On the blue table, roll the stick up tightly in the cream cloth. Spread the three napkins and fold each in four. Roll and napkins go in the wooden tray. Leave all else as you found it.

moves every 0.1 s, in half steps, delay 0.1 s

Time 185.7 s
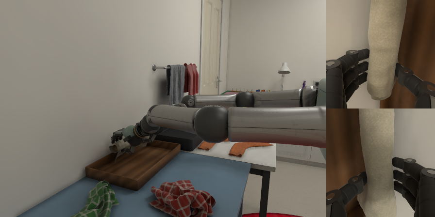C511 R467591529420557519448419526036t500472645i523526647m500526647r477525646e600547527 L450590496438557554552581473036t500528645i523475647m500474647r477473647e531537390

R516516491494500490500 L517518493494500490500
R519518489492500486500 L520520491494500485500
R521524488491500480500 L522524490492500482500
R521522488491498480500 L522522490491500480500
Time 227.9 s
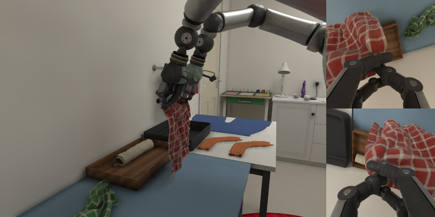C511 R520534489469594515487512402000t500502640i523488640m500513650r477488640e601447517 L499533448469594515426487434000t500499642i523510640m500486649r477510640e534451366

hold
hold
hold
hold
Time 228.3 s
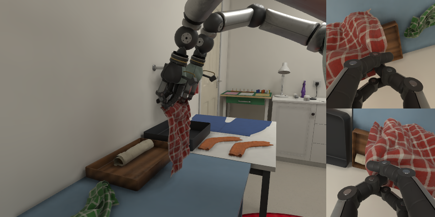C511 R520534489469594515487512402000t500502640i523488640m500513650r477488640e601447517 L499533448469594515426487434000t500499642i523510640m500486649r477510640e534451366

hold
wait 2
R517500494 L517500494
R536500486500500498500 L534500487498500498500
R555498480499500496500 L553498479497500495500e510476490
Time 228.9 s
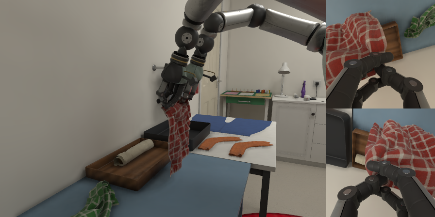C511 R522534489470594515487511401000t500502640i523488640m500513650r477488640e602447518 L501534447470594515426487434000t500499642i523510640m500486649r477510640e534451364

R566498476497500495500e520476508 L568496473497500495500e515468485
R572498474496500493500e523468503 L571498471497500495500e510478481
R572500473496500493500e520476506 L571500471496500493500e508486482
R570502473496500493500e517486511 L568500471496500493500e513474485
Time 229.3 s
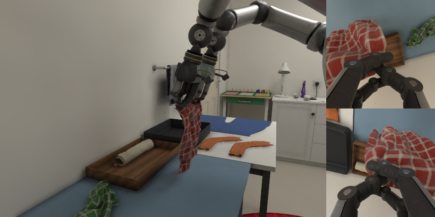C511 R536533483474596513488510401000t500502640i523488640m500513650r477488640e607441520 L515533441473596513426488434000t500499642i523510640m500486649r477510640e537445360

R568504475496500493500e517490511 L568502471496500493500e516472486
R570502475496500493500t500516490 L570502471496500493500e511482485
R572502473496500493500e517480503 L571502471496500493500e507490486
R572502473496500493500e520470496 L571502471496500493500e505492487
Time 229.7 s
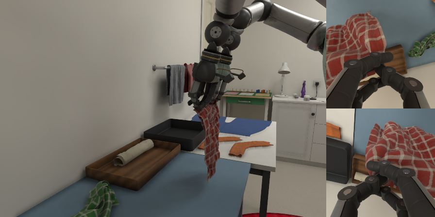C511 R551534477478597510488508401000t500502640i523488640m500514650r477488640e611438522 L530533434479597511425491434000t500499642i523510640m500486649r477510640e539441356

R572506473496500493500m500472488r500499500e516478497 L571504471496500493500e506494489
R570508471496500493500i500499500 L570508471496500493500e504496491
R568510473496500493500t500516489 L568510473496500493500e505496493
R568514475496500493500 L568512473496500493500e503496495
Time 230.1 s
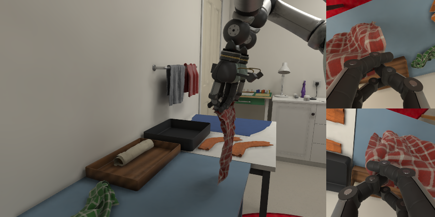C511 R567535470483598508489506401000t500502640i523488640m500514651r477487640e614435522 L545534427483598508425493435000t500499642i523510640m500486649r477510640e540440354

R568518475496500493500 L566516474496500493500e500498500
R563530477496500493500 L562528475496500491500e495506505
R555544480496500493500 L554544476496500491500
R536556488496500491500 L536560486496500493500
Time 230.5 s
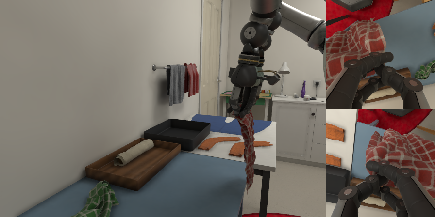C511 R581540465488599506489504401000t500502641i523487640m500514651r477487640e612438522 L559539421489599506424495435000t500499642i523510640m500486649r477510640e539442356

R520566496496500491500t500517489i500499500m500471488 L518568496496500493500
R501572504496500493500 L501572504496500493500
R488572509497500495500m500471487e477564515 L488572509496500493500e480544523
R478570513497500495500m500470487e481562516 L478568513497500495500e481550518
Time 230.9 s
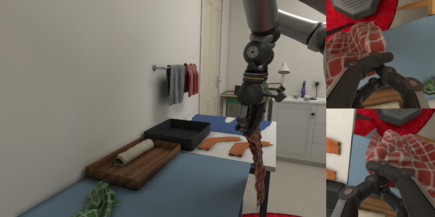C511 R584555465495600503489503401000t500502641i523487640m500514651r477487640e605450524 L562554421495600503424498435000t500499642i523510640m500486649r477510640e534452362

R471564518497500495500e486550511 L471564516497500497500e480554512
R461556520497500497500t500517488e490538508 L461558518499500496500
R454550522498500498500t500518488 L454550522499500496500
R450548525498500498500 L450548525
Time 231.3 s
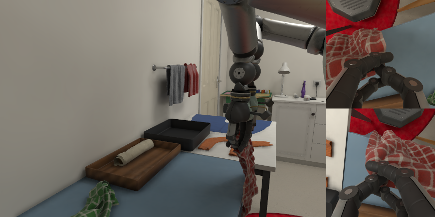C511 R576568469499600501489501401000t500502641i523487640m500514651r477487640e602460526 L554567425499600501424500435000t500499642i523510640m500486649r477510640e530462365

R449546527 L448548525498500498500
R449546527500500500500 L448546525
R448546525 L449546527
R450544523e485522487 L450544525
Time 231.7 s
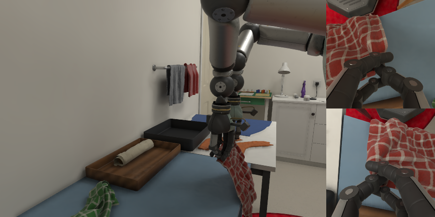C511 R564578475500600500489500401000t500503642i523487640m500515651r477487640e599468525 L542578431501600499424500435000t500499642i523510640m500486649r477510640e529470370

R448544525 L448544525
R448542525 L448542525e500518529
R447542528 L446542526
R446540526 L447540528
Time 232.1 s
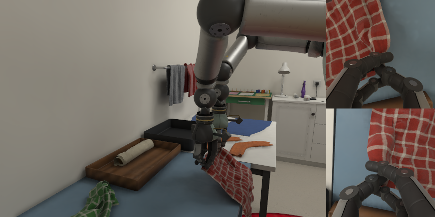C511 R552588481500600500489500401000t500503642i523487640m500515651r477487640e595474521 L530587436500600499424500435000t500499642i523510640m500486649r477510640e529475376

R447538528 L447538528
R445536528500500500500 L445536528
R442534527 L443534528
R442532527 L443532528
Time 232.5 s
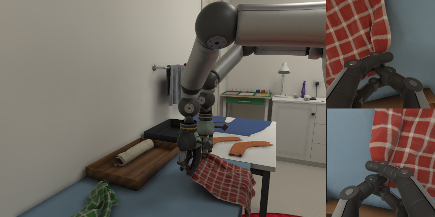C511 R539596487500600500489500401000t500503642i523487640m500515651r477487640e591482515 L517595443501600500424500435000t500499642i523510640m500486649r477510640e530482384

R443530528 L443530528
R445526528e483548459 L445528528
R448524525e484550454 L450524525e519538549
R457520521e486546452 L457518521e519536543
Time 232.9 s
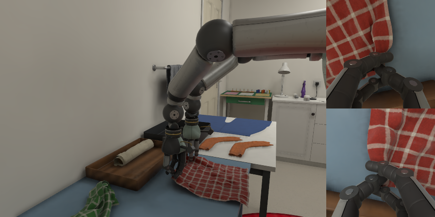C511 R526602493501600500489500401000t500503642i523487640m500515651r477487640e587491506 L504602450501600500424500435000t500499642i523510640m500486649r477510640e533489395

R465514518e490542451 L466514515
R476508513 L476508511
R489506506 L487506507
R497502503 L497502503
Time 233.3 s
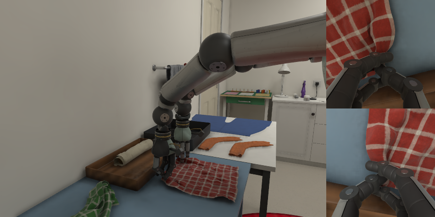C511 R519605497500600500489500401000t500503642i523487640m500515651r477487640e585498499 L497604453501600500424500435000t500499642i523510640m500486649r477510640e536494401

L500500500500500502500
L502500500
hold
hold
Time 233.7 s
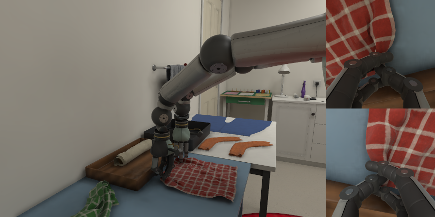C511 R518605497500600500489500401000t500503642i523487640m500515651r477487640e585498498 L496604453500600500424500435000t500499642i523510640m500486649r477510640e536494401

hold
R501504496494504501500t500515490i500503501m500473488r500503501 L504504499503494495500t500485489i500498501m500523490r500497501
R500506492488508502500t500498498i500517505m500488494r500517505 L506506499509490492500t500501498i500484505m500509495r500484505
R503508493486508503500t500476503i500530507m500507496r500533507 L506510499510488490500t500523503i500468507m500492498r500471507
R503508497486508503500t500467503i500534505m500510495r500535505 L503510497508488490500t500531504i500464506m500486498r500467506
